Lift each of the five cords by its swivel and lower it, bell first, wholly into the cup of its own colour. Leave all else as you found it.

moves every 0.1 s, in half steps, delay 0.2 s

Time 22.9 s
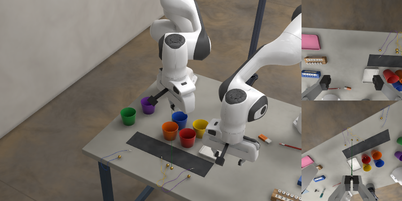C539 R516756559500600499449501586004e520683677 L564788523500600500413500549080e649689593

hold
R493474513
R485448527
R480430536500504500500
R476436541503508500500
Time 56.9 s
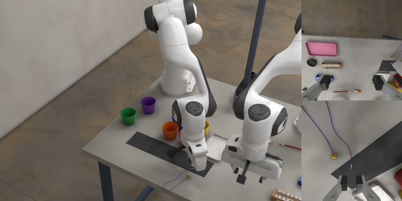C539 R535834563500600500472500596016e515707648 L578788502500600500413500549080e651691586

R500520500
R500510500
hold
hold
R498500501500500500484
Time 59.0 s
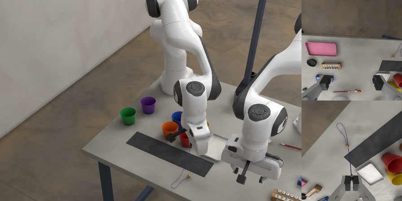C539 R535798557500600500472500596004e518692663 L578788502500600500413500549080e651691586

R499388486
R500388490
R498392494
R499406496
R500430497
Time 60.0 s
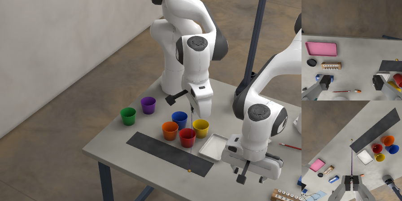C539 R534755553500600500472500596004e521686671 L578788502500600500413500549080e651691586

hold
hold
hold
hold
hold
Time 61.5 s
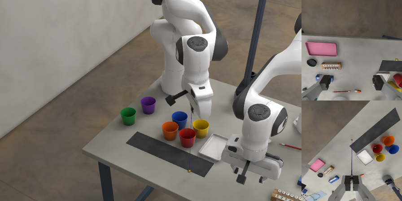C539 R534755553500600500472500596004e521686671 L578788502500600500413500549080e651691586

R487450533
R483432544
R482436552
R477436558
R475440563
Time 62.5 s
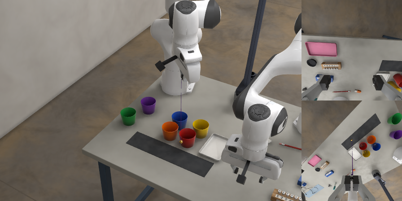C539 R524731578500600499472501596004e528677701 L578788502500600500413500549080e651691586

R464490594
R462494598
R462498601
R463502602
R463508602
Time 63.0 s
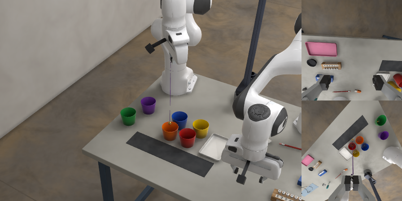C539 R514728604500600499472501596004e538678724 L578788502500600500413500549080e651691586

R462512601
R464514597
R466518593
R468524586
R470528579
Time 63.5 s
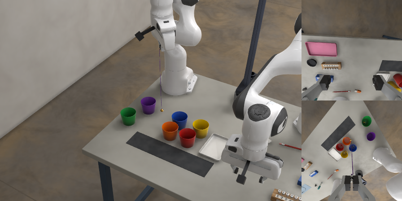C539 R505731631500600499472501596004e546687746 L578788502500600500413500549080e651691586

R471532573
R473536567
R475540563
R479544557
R479550552
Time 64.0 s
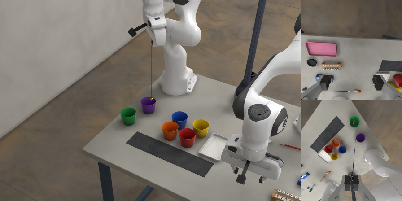C539 R497740651500600499472501596004e552697759 L578788502500600500413500549080e651691586

R483562544
R487572535
R491576525
R494568515
R498542507
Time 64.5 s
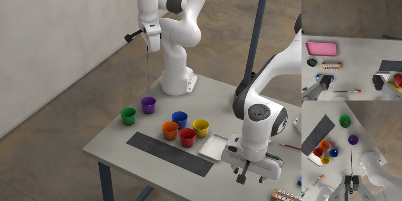C539 R492755662500600500472500596004e557704764 L578788502500600500413500549080e651691586

hold
hold
hold
hold
hold
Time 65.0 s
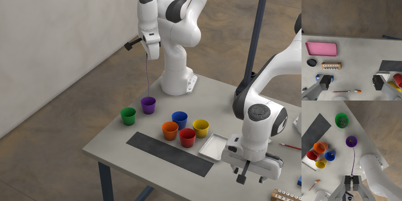C539 R492764664500600500472500596004e558706765 L578788502500600500413500549080e651691586

hold
hold
hold
hold
hold
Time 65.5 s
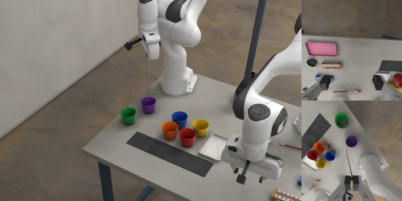C539 R492764664500600500472500596004e558706765 L578788502500600500413500549080e651691586

hold
hold
hold
hold
hold
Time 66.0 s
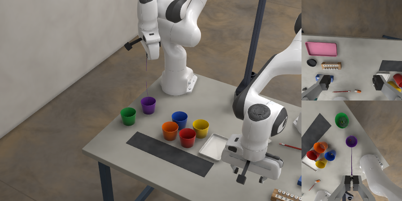C539 R492764664500600500472500596004e558706765 L578788502500600500413500549080e651691586

hold
hold
hold
hold
hold
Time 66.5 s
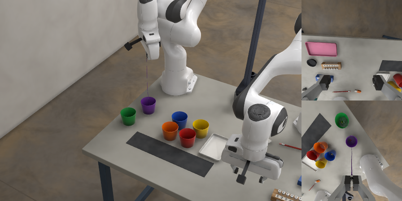C539 R492764664500600500472500596004e558706765 L578788502500600500413500549080e651691586

hold
hold
hold
hold
hold
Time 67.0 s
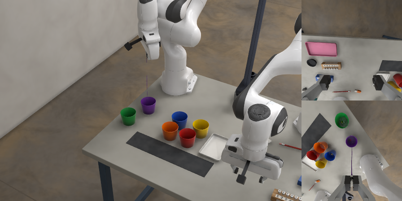C539 R492764664500600500472500596004e558706765 L578788502500600500413500549080e651691586

hold
hold
hold
hold
hold
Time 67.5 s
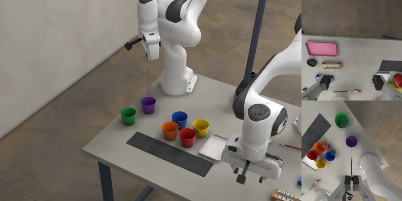C539 R492764664500600500472500596004e558706765 L578788502500600500413500549080e651691586

hold
hold
hold
hold
hold
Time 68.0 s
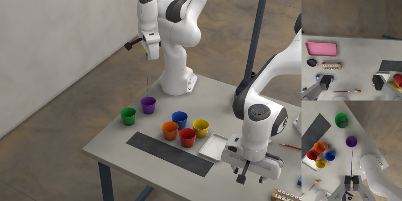C539 R492764664500600500472500596004e558706765 L578788502500600500413500549080e651691586

hold
hold
R501526502508494494500e477476490
R501556502515488486500
R504582505518486484500
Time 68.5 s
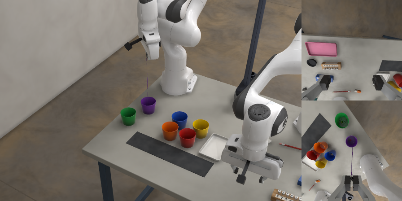C539 R492766664502600502470499595004e556704764 L578787502500600500413500549080e651691586

R505594506516486485500
R504600505516486485500
R501602504516486485500
R498602501517486486500
R496602501516486488500
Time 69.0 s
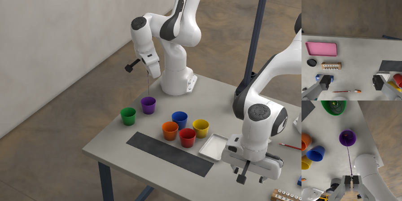C539 R492791666516597520457489590004e541685745 L578788502500600500413500549080e651691586

R496602501
R494602499502498499500
R496602498
R499600498
R500580500497500502500
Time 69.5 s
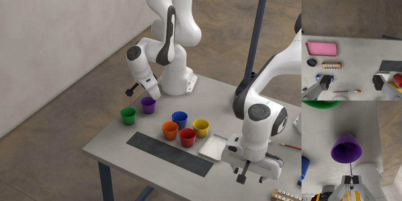C539 R491819666521593529450485585004e519676709 L578788502500600500413500549080e651691586

R500558500497500502510
R499530498497500502506
hold
hold
hold
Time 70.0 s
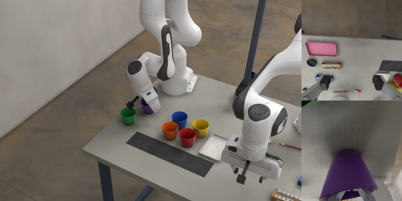C539 R491832666520594528451485586010e510680691 L578788502500600500413500549080e651691586

hold
R500500500
hold
hold
R500478500
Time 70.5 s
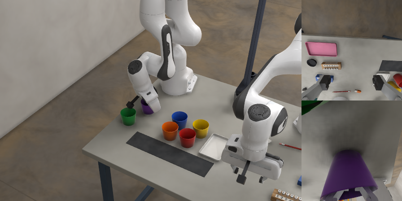C539 R491832666520594527451486586010e511680691 L578788502500600500413500549080e651691586

R500450500
R499420496
R499402496502500499540
R492396486502500499540
R483406475502500499540
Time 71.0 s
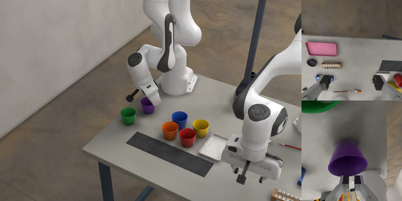C539 R491817665520594527451486586011e521676713 L578788502500600500413500549080e651691586

R478440462502500499540
R477476457502500499540
R485498474
hold
hold
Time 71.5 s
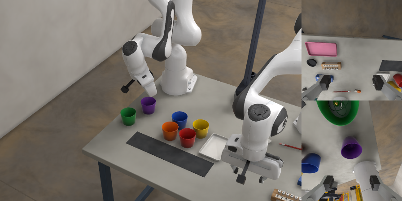C539 R486804657520594528451485586080e525676718 L578788503500600500413500550080e651691586

hold
hold
hold
hold
hold
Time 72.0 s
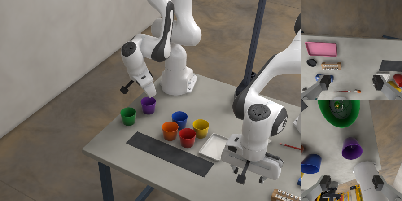C539 R486804657520594528451485586080e525676718 L578788502500600500413500550080e651691586

hold
hold
hold
hold
hold
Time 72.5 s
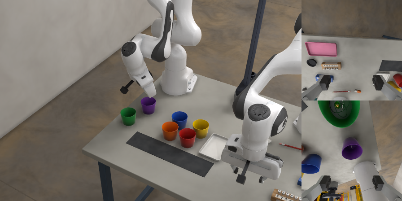C539 R486804657520594528451485586080e525676718 L578788502500600500413500549080e651691586

hold
hold
hold
hold
hold
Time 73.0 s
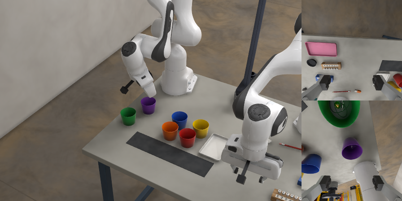C539 R486804657520594528451485586080e525676718 L578788502500600500413500549080e651691586

done
